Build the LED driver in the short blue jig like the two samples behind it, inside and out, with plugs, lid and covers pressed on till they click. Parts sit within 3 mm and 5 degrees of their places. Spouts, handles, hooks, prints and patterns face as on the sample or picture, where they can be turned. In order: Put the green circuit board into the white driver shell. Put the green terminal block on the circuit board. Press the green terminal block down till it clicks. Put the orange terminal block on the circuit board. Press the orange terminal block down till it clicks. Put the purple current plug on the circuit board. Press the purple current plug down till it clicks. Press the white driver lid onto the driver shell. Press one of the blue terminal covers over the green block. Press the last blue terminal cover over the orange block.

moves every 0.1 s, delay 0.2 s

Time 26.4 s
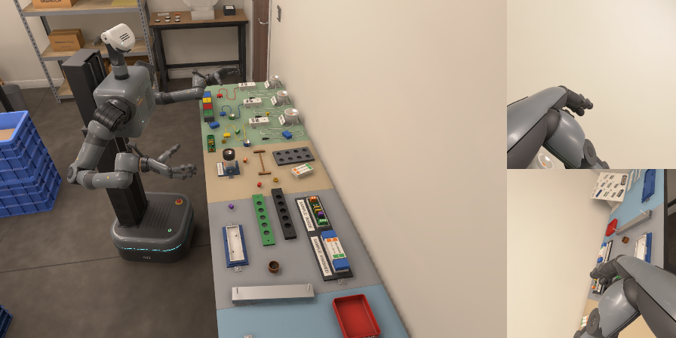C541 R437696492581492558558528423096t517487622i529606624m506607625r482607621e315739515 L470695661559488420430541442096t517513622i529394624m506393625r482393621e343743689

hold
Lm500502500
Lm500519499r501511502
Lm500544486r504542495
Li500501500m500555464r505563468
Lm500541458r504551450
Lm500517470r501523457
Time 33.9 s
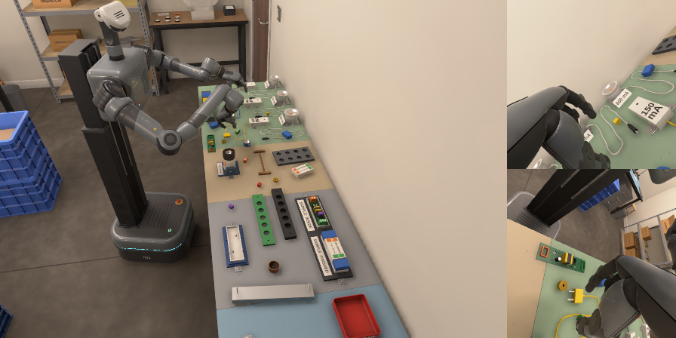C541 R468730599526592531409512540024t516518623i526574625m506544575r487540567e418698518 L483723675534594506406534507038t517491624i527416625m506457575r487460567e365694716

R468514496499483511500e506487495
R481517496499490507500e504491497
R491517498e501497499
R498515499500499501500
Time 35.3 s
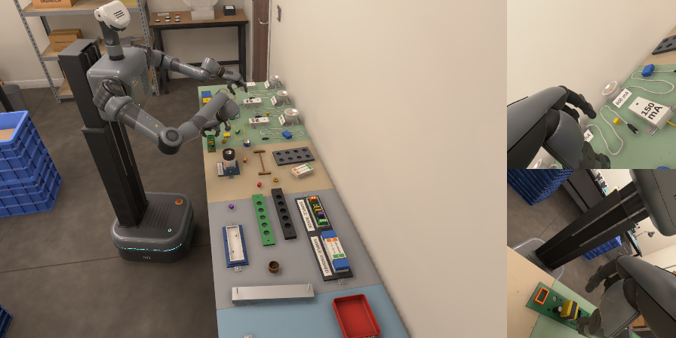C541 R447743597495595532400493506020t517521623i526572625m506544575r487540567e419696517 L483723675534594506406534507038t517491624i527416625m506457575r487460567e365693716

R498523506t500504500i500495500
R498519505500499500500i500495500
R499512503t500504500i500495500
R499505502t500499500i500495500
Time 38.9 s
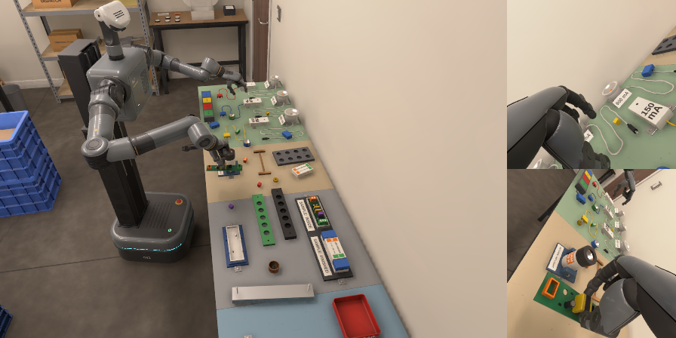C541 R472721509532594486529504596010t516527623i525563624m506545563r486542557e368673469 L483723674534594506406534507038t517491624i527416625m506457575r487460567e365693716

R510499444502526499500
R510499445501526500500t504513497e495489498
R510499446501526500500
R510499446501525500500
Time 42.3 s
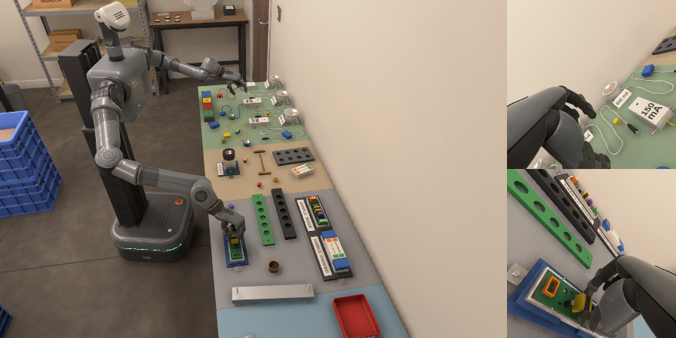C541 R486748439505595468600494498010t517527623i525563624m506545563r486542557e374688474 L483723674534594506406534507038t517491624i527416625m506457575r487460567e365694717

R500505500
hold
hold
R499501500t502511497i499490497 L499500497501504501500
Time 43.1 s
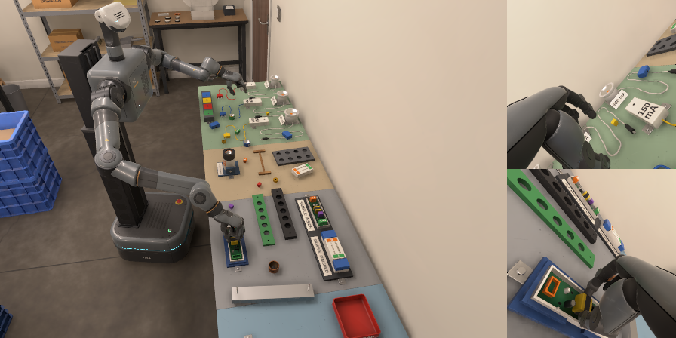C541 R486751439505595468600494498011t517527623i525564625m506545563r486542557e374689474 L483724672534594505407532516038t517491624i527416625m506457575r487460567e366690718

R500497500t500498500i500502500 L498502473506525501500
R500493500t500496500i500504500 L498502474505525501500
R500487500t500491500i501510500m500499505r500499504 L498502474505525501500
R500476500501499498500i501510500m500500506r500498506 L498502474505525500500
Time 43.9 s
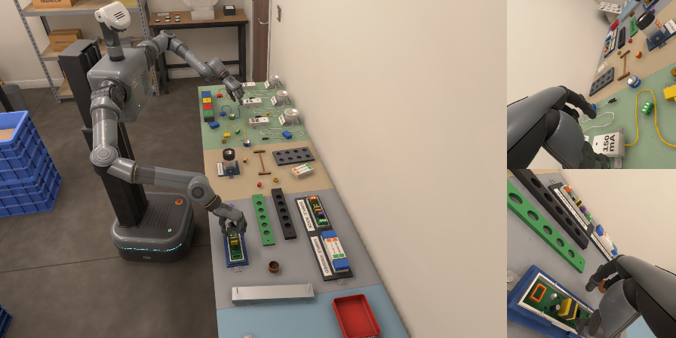C541 R486740439508595469600491499027t517516623i526576625m506544569r487540562e371684472 L482726650534594497441524577038t517491624i527416625m506457575r487460567e381667722

R495472549504495493500 L497506474505526499500
R495485555504495494500r500500501 L498508475505525499500
R495492557504495494500 L499509476505525499500
R496497555504495495500 L499512477505526499500
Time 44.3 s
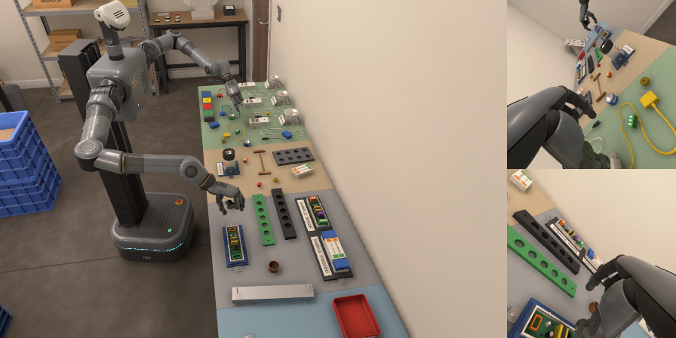C541 R484723458521595475598480506028t516515623i526577625m506544575r487540566e360676469 L481729638533594491480516597038t517491624i527416625m506457575r487460567e394669717

R496500550504496497500 L499516479504526498500
R496501542503497498500 L499520485504523498500
R497502535502497498500 L500523491504519498500
R498501525502498498500 L500520496502511499500
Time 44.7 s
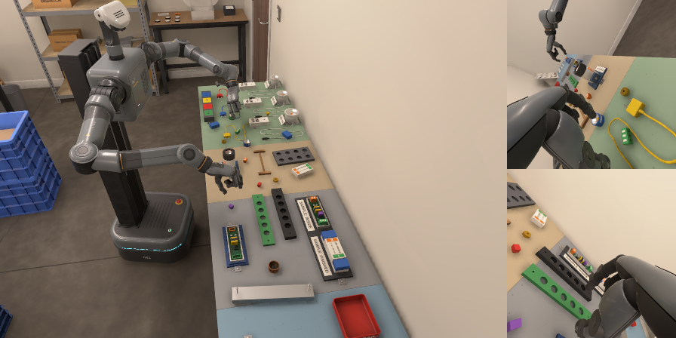C541 R482721479528594481596473510028t516515623i526577625m506544575r487540567e357681470 L480734629531594486514511598038t517491624i527416625m506457575r487460567e402677712

R499500516502498499500 L500515499
R499499507501499500500 L500508501
R499499502
hold
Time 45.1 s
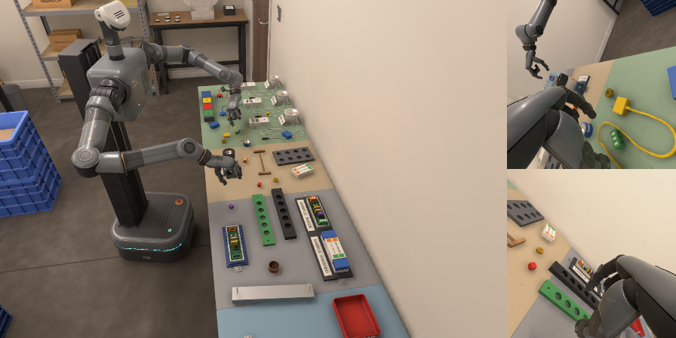C541 R481721490531594485595470513028t516515623i526577625m506544575r487540567e357685471 L480742626529594483532507595038t517491624i527416625m506457575r487460567e406683707

hold
L500503499t500497500i500503500
L500507498t500495500i500505500
R500500500 L500514497i500505500e503503497
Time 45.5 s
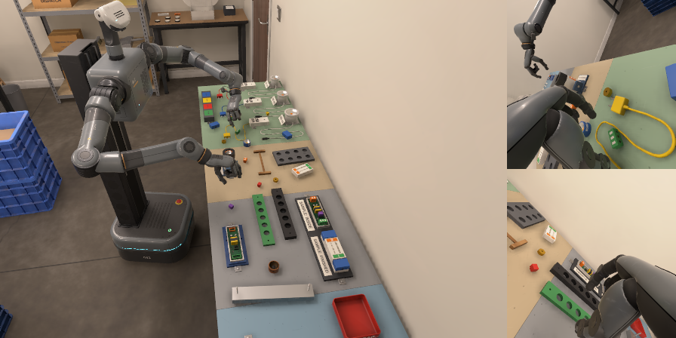C541 R481721491531594485595471513028t516515623i526577625m506544575r487540567e357685471 L480743626530594483531507595037t517490624i527417625m506457575r487460567e406683707

L500519496t500497500i500505500
L502520495t500498500i500505500
L503519496t500497500i500505500
L503514497t500497500i500504500
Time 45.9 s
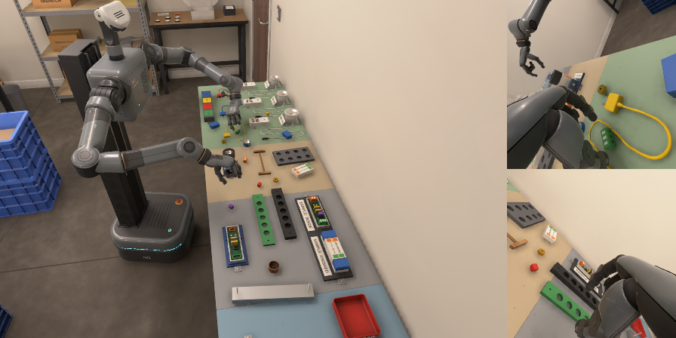C541 R481721491531594485595471513028t516515623i526577625m506544575r487540567e357685471 L480751624529594483531507595029t517486624i526424625m506457575r487460567e407686705

L502508499t500496500i500504500
L501503500t500496500i500504500
L500501500t500496500i500504500
Lt500496500i500504500
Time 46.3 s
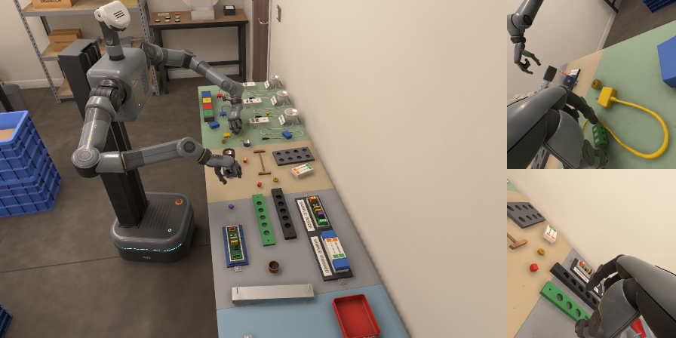C541 R481721491531594485595471513028t516515623i526577625m506544575r487540567e357685471 L481755624530594483531507595022t517482624i526429625m506457575r487460567e408688703

Lt500496500i500504500
Lt500496500i500504500
Lt500499500i500502500
Lt500496499i500504499r500500499
Lt500491498i499508498m500500497r500500497
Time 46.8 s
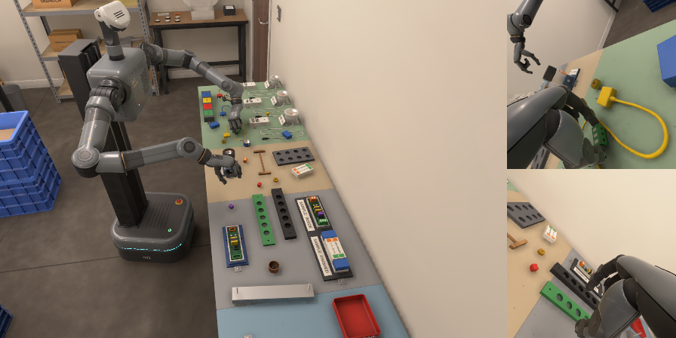C541 R481721491531594485595471513028t516515623i526577625m506544575r487540567e357685471 L481755624530594483531507595017t517478624i525433625m506457575r487460567e408689703

Lt501487497i499512496
Lm500500497r500500497
L500499500t502487497i499513496m500500497r500500497
L500495500m500500497r500500497
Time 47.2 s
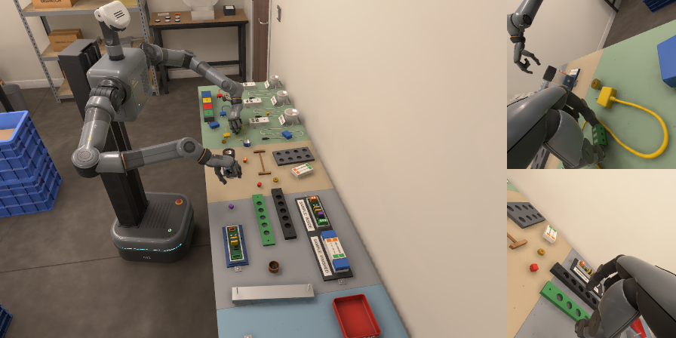C541 R481721491531594485595471513028t516515623i526577625m506544575r487540567e357685471 L481755624530594483531507595014t516476623i525434624m506457572r487460564e408689703

L500488500m500500497r500500497
L502478500t503487498m500500497r500500497
L506469501
L517460503501500499500m500500497r500499497
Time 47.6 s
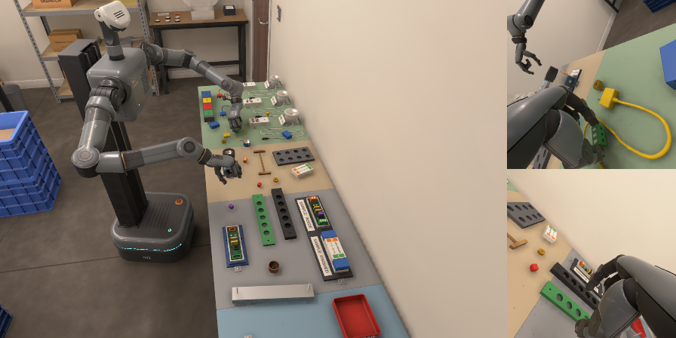C541 R481721491531594485595471513028t516515623i526577625m506544575r487540567e357685471 L481752624529594483531507595014t516476623i525434624m506457568r487459561e408686704

L526457506
L530462506
L529472505t503487497m500499498r500499499e518490488
L522482504e514492490
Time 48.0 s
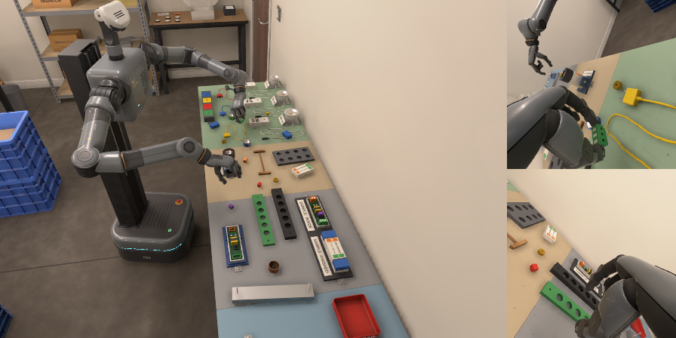C541 R481721491531594485595471513028t516515623i526577625m506544575r487540567e357685471 L490734625531594484531506595014t516476624i525434624m506457565r487459557e413681702

L513490503499500500500e508495494
L505495502e503498498
L501498501500500500500
hold
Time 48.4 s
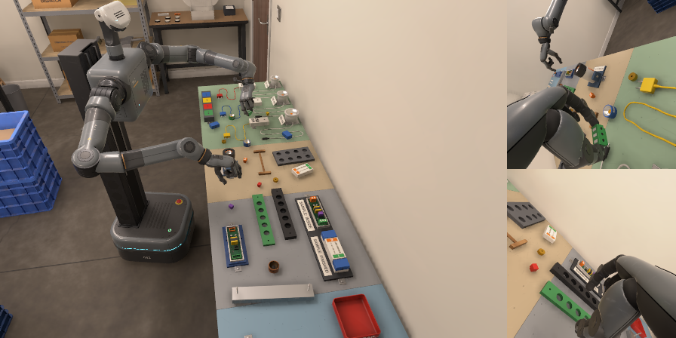C541 R481721491531594485595471513028t516515623i526577625m506544575r487540567e357685471 L498727627530594483531507595015t516476624i525434624m506456564r486458557e417679699

hold
hold
B500500496
B500500489
B500500481
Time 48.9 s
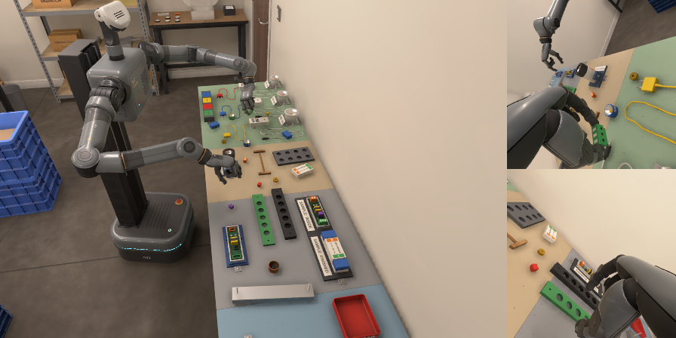C541 R481721491531594485595471513028t516515623i526577625m506544575r487540567e356685471 L498727627530594484532507595015t516476624i525434624m506456564r486458557e418679699

B500500473
R499500498 L500500498 B500500465
B500500458
B500500453
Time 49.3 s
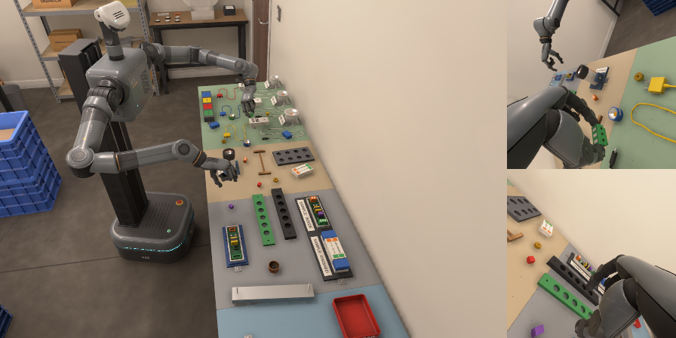C541 R474721482530594483595471507028t516515623i526577625m506544575r487540567e347685470 L500727617529594482537507593015t516476624i525434624m506456564r486458557e425679693

B500500448
R499500500 B500500442
L500500499t504487497r500499500 B500500436
B500500432
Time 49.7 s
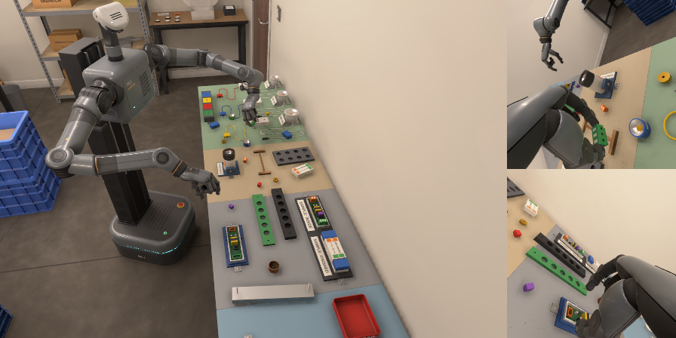C541 R458721466528594479595471495028t516515623i526577625m506544575r487540567e332685470 L501727596526594478549507587015t516476624i525434624m506456564r486458557e436679683

R499500499 L499499499 B500500428
B500500424
B500500421
B500500418
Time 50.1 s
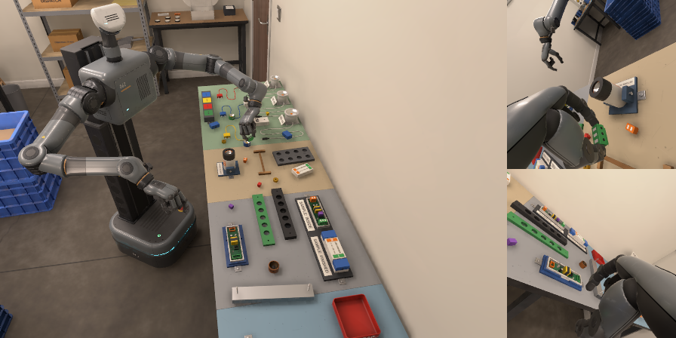C541 R425721442522594473592471473028t516515623i526577625m506544575r487540567e300685477 L497727559521594473568507573015t517476624i525434624m506456564r486457557e455679655

B500500417
B500500416
B500500416
B500500417
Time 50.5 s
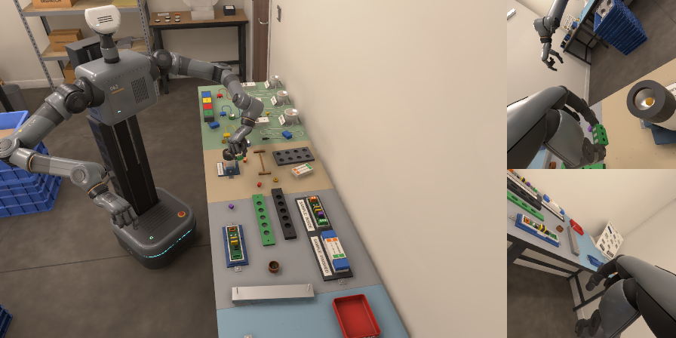C541 R384721427515594469582471451028t516515623i526577625m506544575r487540567e271685492 L483727522513594468584507554015t517476624i525434624m506456564r486457557e466679625

B500500419
L500500500 B500500422
B500500424
B500500428
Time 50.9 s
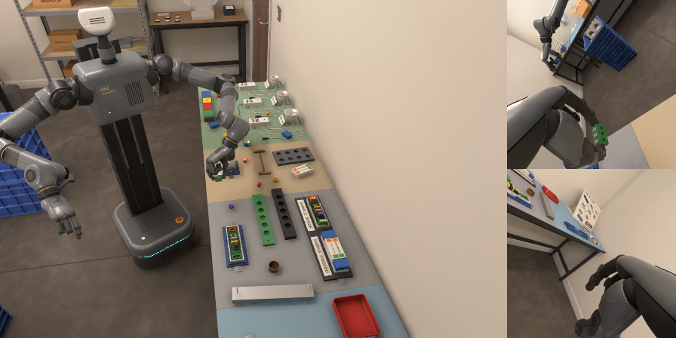C541 R341721422507594466567471432028t516515623i526577625m506544575r487540567e248685512 L460727489505594466595506532015t517476624i525434624m506456564r486457557e470679594

B500500432
B500500436
B500500441
R501500500 L501500501 B500500448
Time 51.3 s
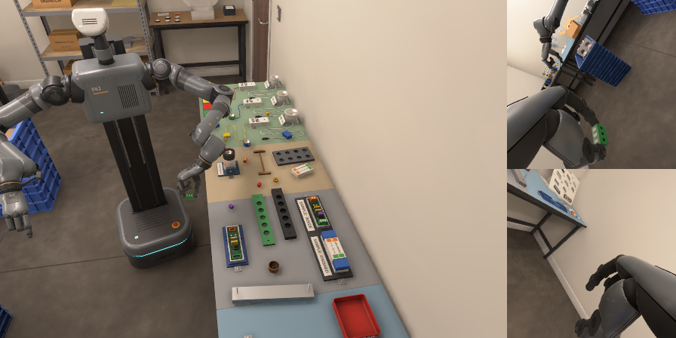C541 R307721425500594465553471420028t516515623i526577625m506544575r487540567e235685529 L437727469498594466599506513015t517476624i525434624m506456564r486457557e467679573

B500500455
B500500461
B500500467
R501499500 B500500475
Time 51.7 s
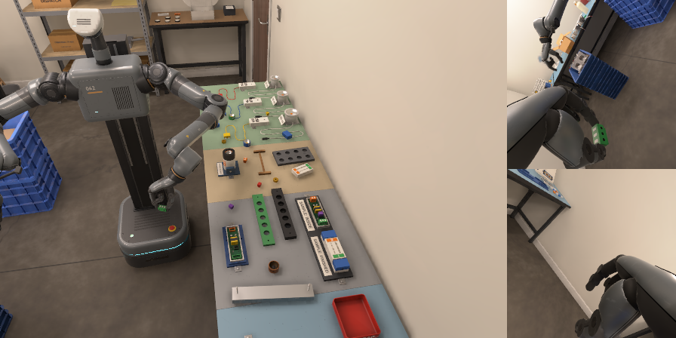C541 R277721434494594466538471412028t516515623i526577625m506544575r487540567e224685551 L413727454492594467600506495015t517476624i525434624m506456564r486457557e461679550

L501500501 B500500482
R502500500 L502500501 B500500490
B502500496
B512500500
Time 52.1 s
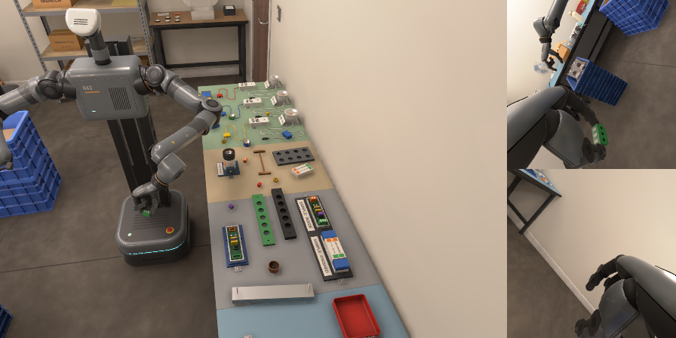C541 R266721439491594466531471410028t516515623i526577625m506544575r487540567e222685558 L403727449490594467599506488015t517476624i525434624m506456564r486457557e458679543

B527500501
B541500501
B549500500
B551500500
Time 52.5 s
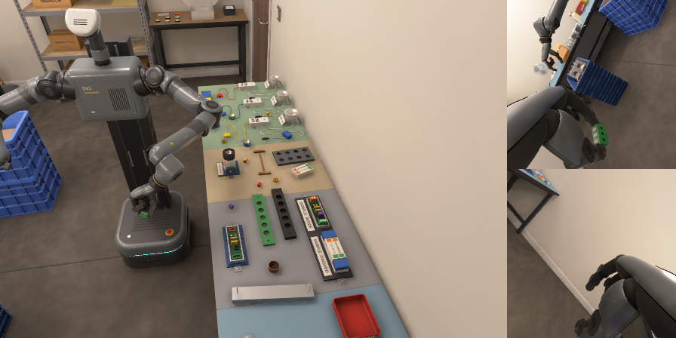C541 R267720433491594466531470410028t516515623i526577625m506544575r487540567e223686547 L404726443490594467599506488015t518476624i525434624m506456564r486457557e459679532

B546500500
B535500500
B520500500
B507500503
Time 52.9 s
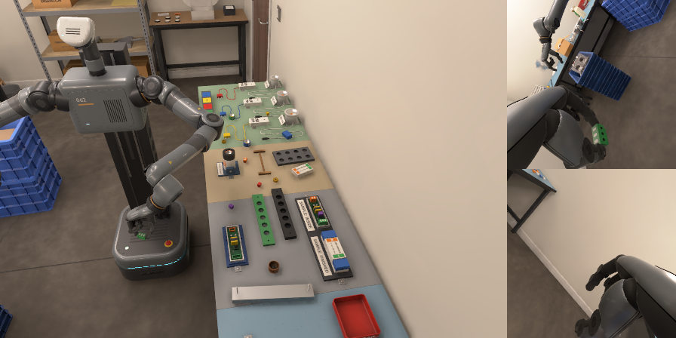C541 R270722410491594467531471410028t516515623i526577625m506544575r487540567e226686528 L407728420490594468599507488015t517476624i525434624m506456564r486457557e462679513

B505500511
B511500524
R502500498 L502501499 B518501538
Lt501487497 B524501550
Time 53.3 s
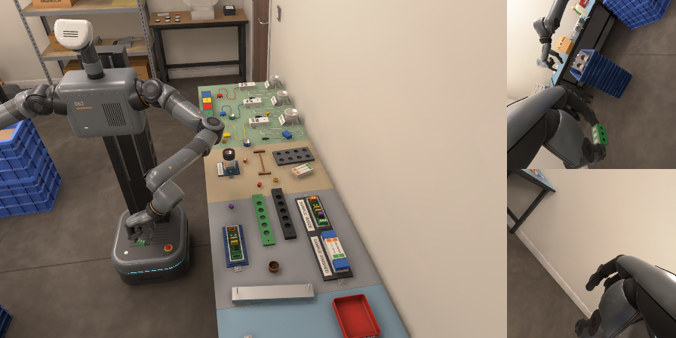C541 R272721406492594466532470410028t516515623i526577625m506544575r487540567e227686524 L408727418490594467599506489015t517476624i525434624m506456564r486457557e463679511

R503502496 B529502558
L502500501 B532502565
R501499501 B534503570
R501499501 B537503573
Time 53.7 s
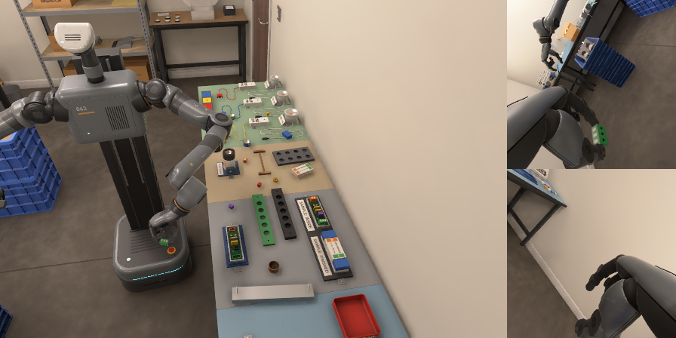C541 R302721384498594465547471417028t516515623i526577625m506544575r487540567e240686488 L435728418496594466600506506015t516476623i525434624m506456564r486457557e474679522

B538503574
B537503572
B536503570
B533502565
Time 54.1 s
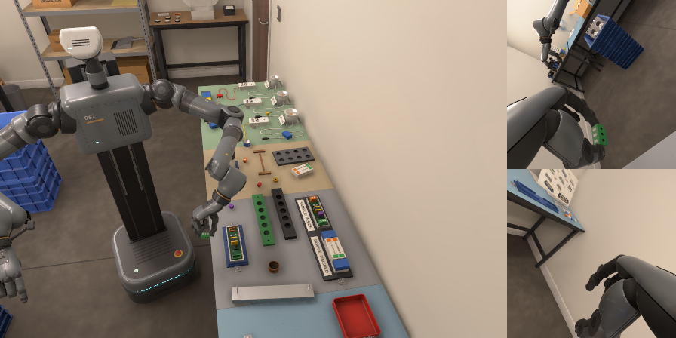C541 R349721363505594466564471429028t516515623i526577625m506544575r487540567e265686449 L470727427504594466596506528015t516476623i525434624m506456564r486457557e484679537

B529502558
B525502550
Lt504487497 B521501539
L499499500 B515501526
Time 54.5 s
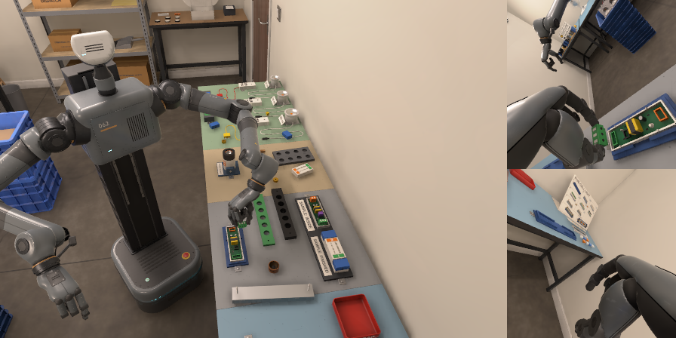C541 R392721354512594468577471443028t516515623i526577625m506544575r487540567e291686423 L498728440510594467588507546015t516476623i525434624m506456564r486457557e490679550

R497499500 L498498499 B508501515
R496499500 L497498499
hold
R498499501
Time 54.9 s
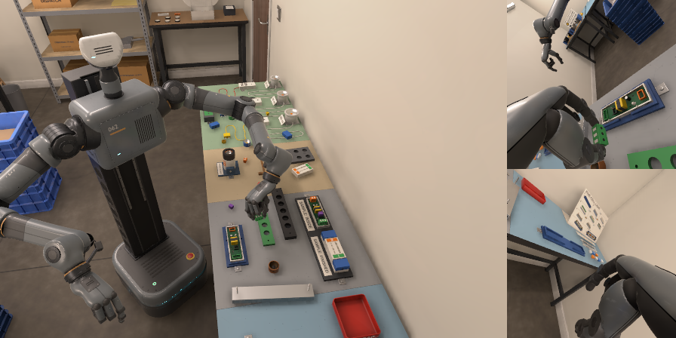C541 R408721352514594468581471449028t516515623i526577625m506544575r487540567e299686417 L508728445512594468585507552015t517476624i525434624m506456564r486457557e492679553

hold
hold
hold
hold
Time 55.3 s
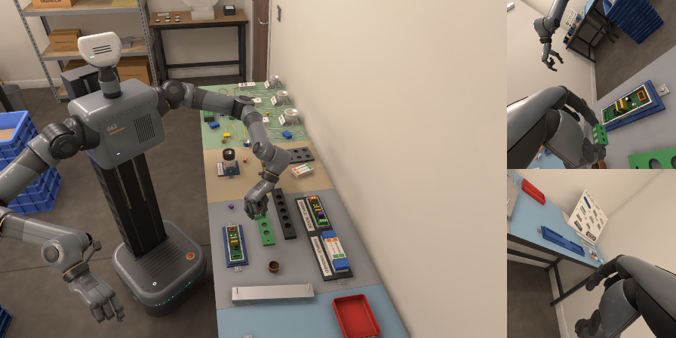C541 R406721352514594468581471449028t516515623i526577625m506544575r487540567e298686417 L507727445512594468585507552015t517476624i525434624m506456564r486457557e492679553

hold
hold
hold
L498501497500501500500 B500500500
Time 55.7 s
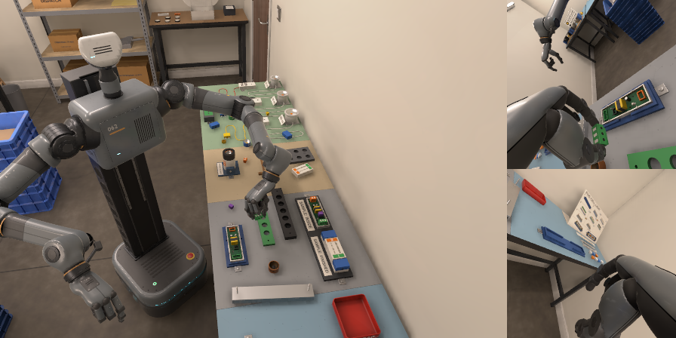C541 R407721352514594468581471449028t516515623i526577625m506544575r487540567e299686417 L507727446513594468585506553015t517476624i525434624m506456564r486457557e492679553

L494503493
L489505487500503500500
L484507480500505500500
L478512473500506499500
